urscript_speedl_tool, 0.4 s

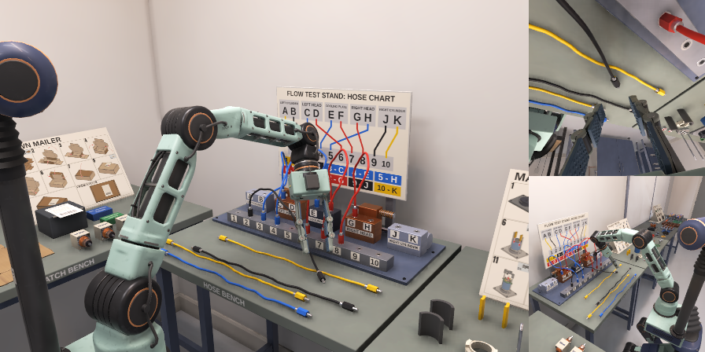R 110 480 1003, 7 84 -53, 99 0 13, 47. Base. Camera 572, -1 29 96, 100 4 0

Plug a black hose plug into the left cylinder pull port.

speedl(in_tool([0.008, 0.008, 0.031, -0.05, -0.11, -0.09]), a=5)
rq_move(169)
set_base([0.000, 0.000, 0.000])
